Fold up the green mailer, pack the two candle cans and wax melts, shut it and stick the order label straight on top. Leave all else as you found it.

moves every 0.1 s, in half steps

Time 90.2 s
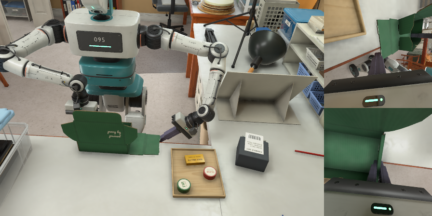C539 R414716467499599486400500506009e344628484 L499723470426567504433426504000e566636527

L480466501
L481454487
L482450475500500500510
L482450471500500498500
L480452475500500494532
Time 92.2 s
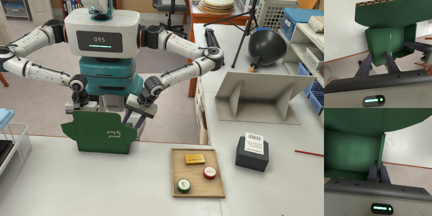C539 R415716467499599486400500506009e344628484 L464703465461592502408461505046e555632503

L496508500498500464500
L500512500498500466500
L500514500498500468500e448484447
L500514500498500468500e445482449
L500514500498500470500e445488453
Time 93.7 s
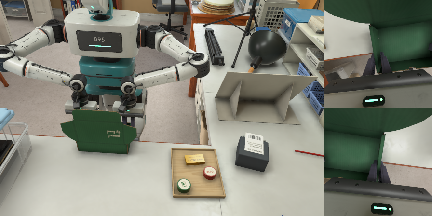C539 R414716467498599485400499506009e344628484 L466715465498599490400499506018e538630486

L512512501492498499491
L512510501496500498491
L508510499500500498493
L504510500502500498495
hold
hold
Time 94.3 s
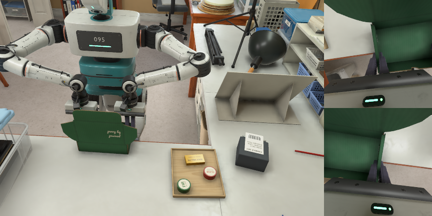C539 R414716467499599486400500506009e344628484 L467715465499599486400500506009e540630487

R502500500500498500510
hold
hold
hold
hold
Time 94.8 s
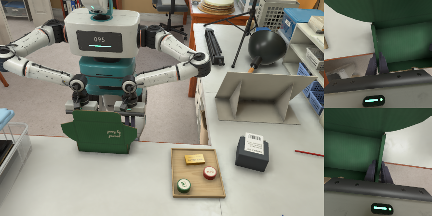C539 R415716467499599486400500505019e344628484 L467715465499599486400500505009e540630487

hold
R500484496502500500500
R499452492506500500500
R499430488508502499500
R499424488508500499500
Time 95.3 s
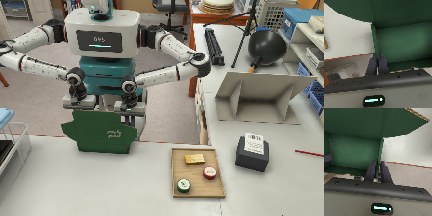C539 R415707466500599489400500506019e343623484 L467715465499599486400500505009e540630487

R501442484506500500481
R502474476506500500500
R504496470508500499500e514496495
R502502468508500501500
R502506476504500500500
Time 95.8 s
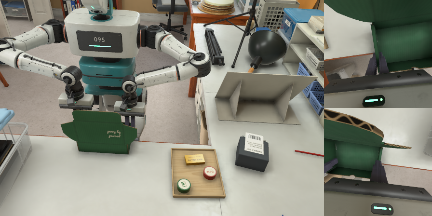C539 R415699459500600496400500506000e345620484 L467715465499599486400500505009e540630487

R501512490
R500518496500500500500
R500524498
R500528500
R498538500
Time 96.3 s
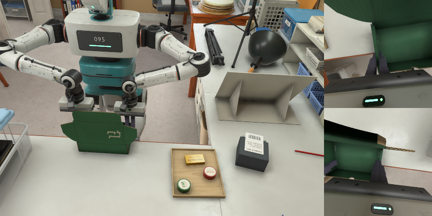C539 R416702458500600496400500506000e345622483 L467715465499599486400500505009e539630486

R498540500
hold
hold
hold
R498518500
R500498500
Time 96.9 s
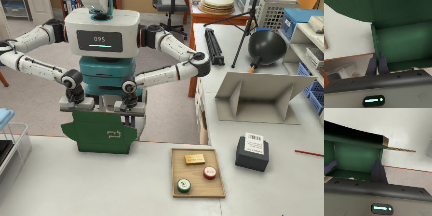C539 R416702458500600496400500505000e346622483 L467715465499599486400500506009e539630486

R518482499501500490500
R538470498501500480500
R548476497500500474500
R552488497502500468500e478516507
R554494497502498466500e478522507
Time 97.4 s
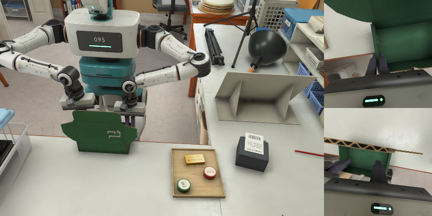C539 R425697457518598498402518506000e343624484 L467715465499599486400500505009e540630487

R554494495502498466500e480528507
R560496492502500468500
R567498490502500472500
R583498489501500478500
R595500484501500482500
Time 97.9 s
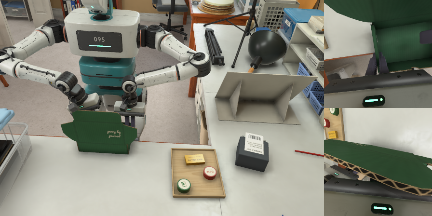C539 R443696455544590500410544505000e344632484 L467715465499599486400500505009e540630487

R601502481501500484500e567518480
R597504482499500484500
R577514489
R554526495
R528528496
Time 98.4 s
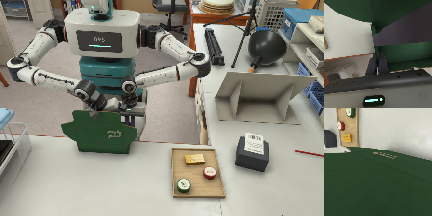C539 R466698452553585500415553505000e361637480 L467715465499599486400500505009e539630487

R510528497
R500526498
R498530500 L502510502500500500500
R498532500
hold
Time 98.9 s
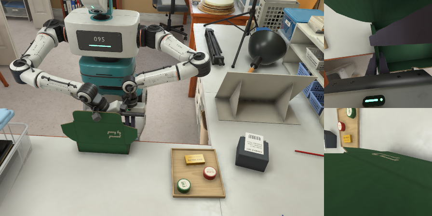C539 R467701452554584499416554505000e361640480 L467715465499599486400500505009e540630487

hold
hold
hold
hold
hold
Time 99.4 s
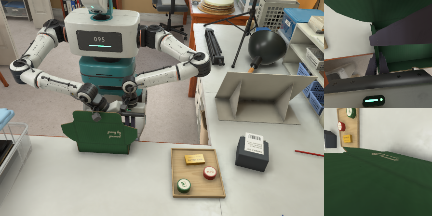C539 R467701452554584498416554504000e361640480 L467715465499599486400500505009e540630487

hold
hold
L502508502500500500510
L502508502500500500509
hold
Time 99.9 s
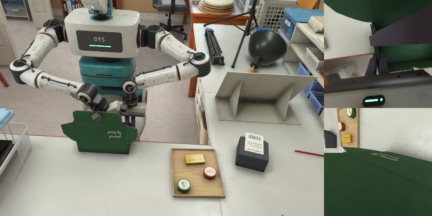C539 R467701452554584498416555504000e361640480 L467715465499599486400499505009e540630487

hold
hold
hold
R494530500
R494534500
